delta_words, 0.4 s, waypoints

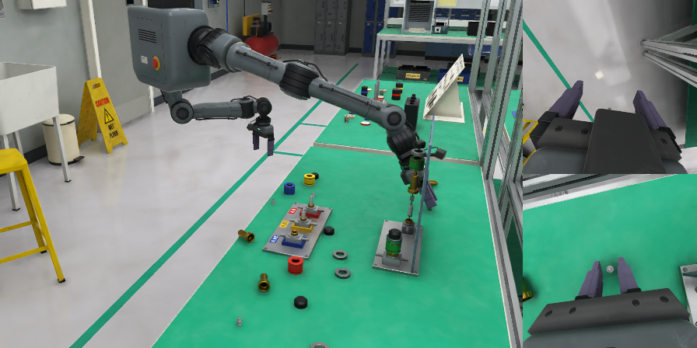R 514 635 1313, 48 86 -17, -34 0 -94, 29. L 11 763 2108, 0 100 0, 62 0 -78, 94. Base. Camera 1468, 0 39 92, 100 0 0

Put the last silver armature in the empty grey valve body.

R right 0 tipaway 0 close 29 L right 0 B500500500
